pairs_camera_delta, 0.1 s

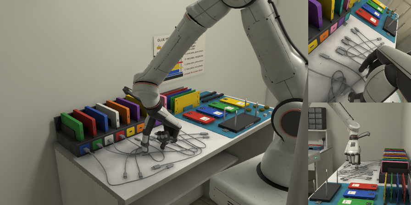R 3 173 1130, -20 94 27, 73 -4 69, 45, tips 22 20 175, 22 111 176, 9 62 105, -14 57 94, -30 56 84. Base. Camera 572, -2 -94 -34

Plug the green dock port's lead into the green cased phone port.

position x=+7 y=+2 z=-5 rotation rx=-1.0 ry=-0.1 rz=+0.7 grip=+1 thumb thumb_x=+0 thumb_y=+0 thumb_z=+0 index index_x=+0 index_y=+1 index_z=+0 middle middle_x=+0 middle_y=+0 middle_z=-1 ring ring_x=+0 ring_y=+0 ring_z=+0 little little_x=+1 little_y=+0 little_z=+0 | base forward=+0 left=+0 turn_left=+0.0
